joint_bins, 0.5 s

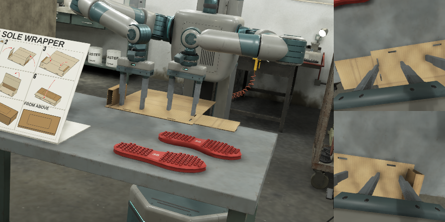R joints 105 26 -108 102 -79 76 70, 591 -93 835, 0 0 -100, 6 -100 0, 70. L joints 95 29 -91 105 -86 89 -101, 575 95 850, 0 -2 -100, 5 -100 2, 80. Torso joints 561. Base. Camera 2040 568 1278, -90 -33 -27, -37 92 12

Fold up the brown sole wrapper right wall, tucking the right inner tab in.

130 128 126 128 130 127 127 139 117 201 153 164 150 90 91 89 126 128 128 128
